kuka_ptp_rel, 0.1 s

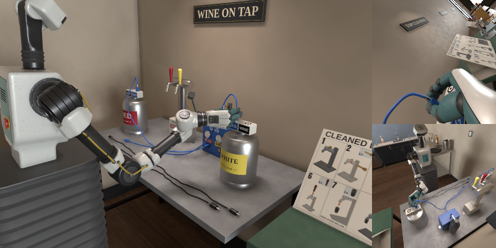R joints 33 2 84 -67 -40 147, 681 -324 1056, 100 -1 2, -1 -100 8, 9, tips 15 35 124, 23 57 126, 7 62 126, -10 43 56, -22 41 51. Torso joints 282. Base. Camera -208 -992 1363, 64 70 -32, 74 -67 1

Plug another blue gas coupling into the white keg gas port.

PTP_REL {A1 -0.11, A2 0.02, A3 -0.12, A4 -0.21, A5 0.08, A6 0.32}
GRIP(0.0)
